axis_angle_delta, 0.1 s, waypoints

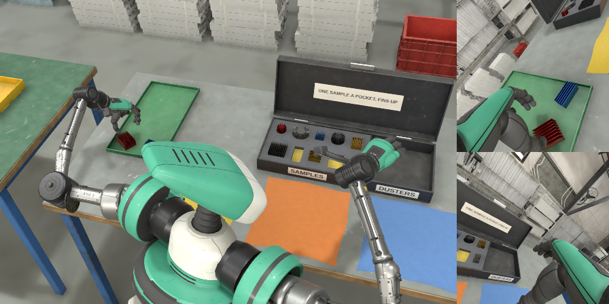R 498 -250 316, 43 0 -90, 90 0 43, 96, tips 15 -12 123, 21 106 124, 4 106 125, -13 107 122, -28 104 102. L 343 613 93, 0 0 -100, -98 19 0, 60, tips 15 -9 124, 23 -84 125, 6 -84 125, -10 -40 66, -22 -39 60. Base. Camera -368 -543 1253, 51 48 -71, 64 -77 -6

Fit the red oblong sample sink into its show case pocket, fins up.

right position: 0.0 0.0 0.0
left position: -1.4 1.7 -2.0; rotation: -0.16 0.09 -0.98 1.0; gripper: 6.0; thumb: 0.0 0.0 0.0; index: 0.1 0.0 0.0; middle: 0.0 0.0 0.0; ring: 0.0 0.0 0.0; little: 0.0 -0.1 0.0
base: 0.0 0.0 0.1
